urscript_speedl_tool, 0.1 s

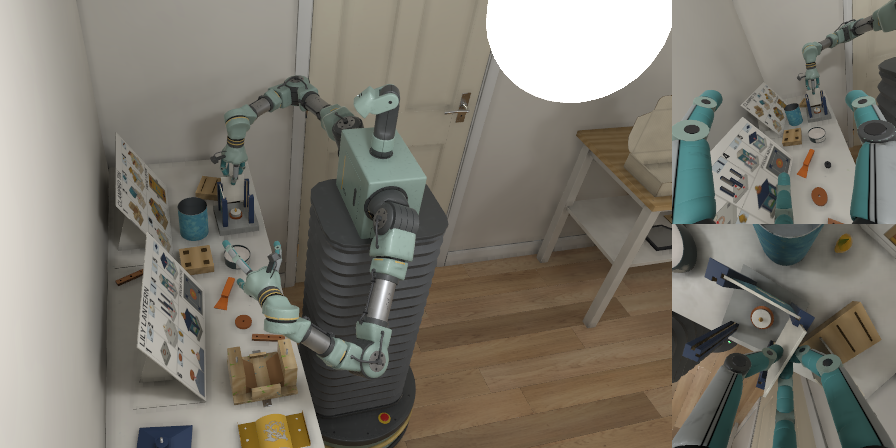R -255 1336 1768, -8 100 -5, -28 3 96, 2, tips 0 -9 148, 6 6 147, -7 6 146. L -131 1123 1152, -42 7 90, 88 -22 43, 142, tips 0 82 147, 71 -41 147, -71 -41 147. Base. Camera 1491, 6 65 76, 100 -9 0

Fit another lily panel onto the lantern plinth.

speedl(in_tool([-0.004, -0.002, -0.001, -0.07, -0.19, 0.00]), a=5) # right
rq_move(255) # right
set_thumb([0.000, 0.000, 0.000]) # right
set_index([0.000, 0.000, 0.000]) # right
set_middle([0.000, 0.000, 0.000]) # right
speedl(in_tool([0.000, 0.000, 0.000, 0.00, 0.00, 0.00]), a=5) # left
rq_move(0) # left
set_thumb([0.000, 0.000, 0.000]) # left
set_index([0.000, 0.000, 0.000]) # left
set_middle([0.000, 0.000, 0.000]) # left
set_base([0.000, 0.000, 0.00])
